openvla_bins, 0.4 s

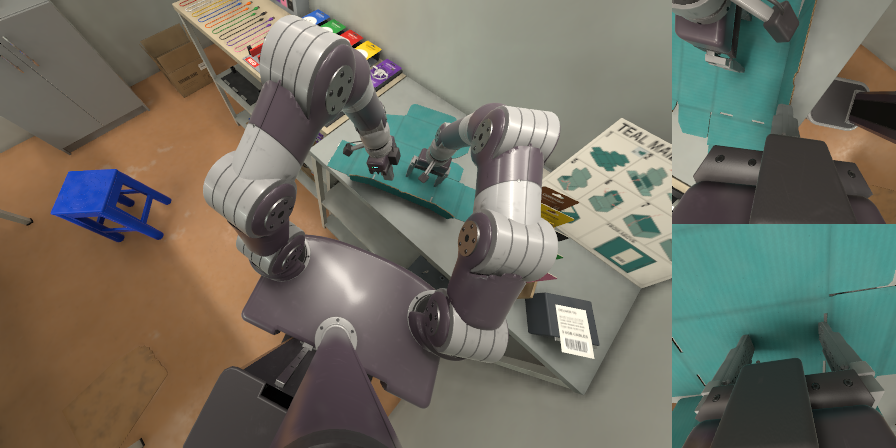R 314 -169 811, 3 29 96, 92 37 -14, 94. L 162 -149 691, 38 40 83, -37 89 -26, 0. Base. Camera 711, 0 -36 -93

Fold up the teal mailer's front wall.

134 132 111 127 125 130 255 125 127 142 126 125 131 109 128 128 128
